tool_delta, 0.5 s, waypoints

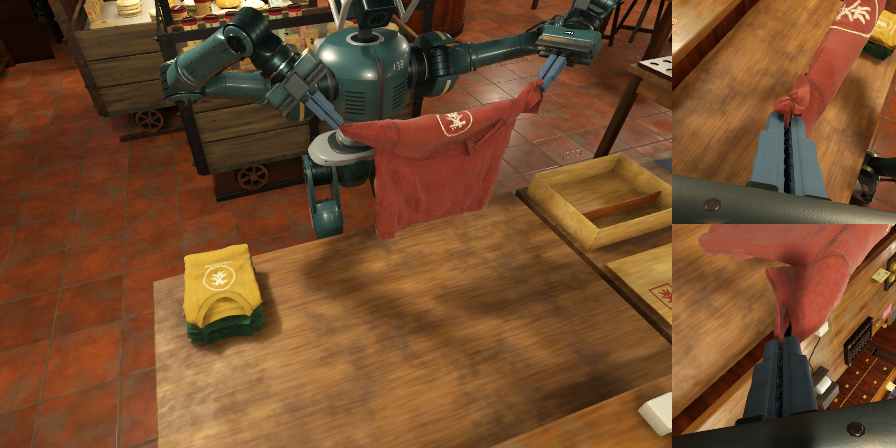R -10 391 698, 68 72 -13, 73 -65 21, 2. L 421 395 840, -57 62 -55, -62 12 77, 3. Base. Camera 1691, -1 68 73, 100 2 0

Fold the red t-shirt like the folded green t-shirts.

R497508492500500497498 L509498489500502505499 B500500500
